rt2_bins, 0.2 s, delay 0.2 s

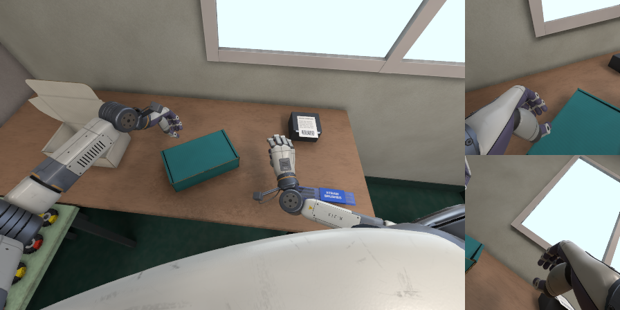R 490 -255 125, 84 -12 -53, 52 -5 85, 26, tips 15 27 125, 21 67 126, 4 67 125, -13 68 121, -27 70 109. L 618 64 156, -15 -40 -90, -96 28 4, 22, tips 15 -29 124, 21 -65 125, 4 -66 125, -12 -66 121, -27 -68 109. Base. Head -14 57. Camera 117 -17 718, 52 -13 -84, -24 -97 0

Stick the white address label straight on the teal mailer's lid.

0 124 94 120 127 121 118 187 128 128 128 128 128 128 128 128 128 128 128 128 128 128 128 126 132 127 135 105 119 197 128 128 128 128 128 128 128 128 128 128 128 128 128 128 128 128 128 128 128 128
